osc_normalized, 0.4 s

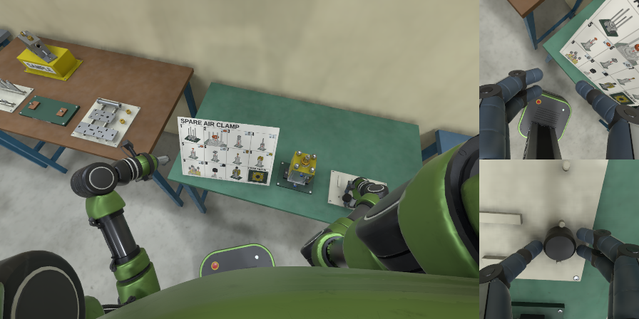R 296 -548 29, 0 0 -100, -96 30 0, 40, tips 0 -29 146, 12 29 147, -12 28 147. L 442 202 342, 40 -2 -92, 29 -95 14, 39, tips 0 29 146, 12 -27 146, -12 -28 146. Base. Camera 94 -13 1001, 44 -8 -89, -19 -98 0

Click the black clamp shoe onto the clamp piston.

[0.000, 0.000, 0.000, 0.000, 0.000, 0.000, 0.73, 0.000, 0.017, 0.001, 0.000, -0.009, 0.000, 0.000, -0.007, 0.001, 0.000, 0.000, 0.000, 0.000, 0.000, 0.000, 0.37, 0.000, 0.000, 0.000, 0.000, 0.000, 0.000, 0.000, 0.000, 0.000, 0.000, 0.000, 0.000]
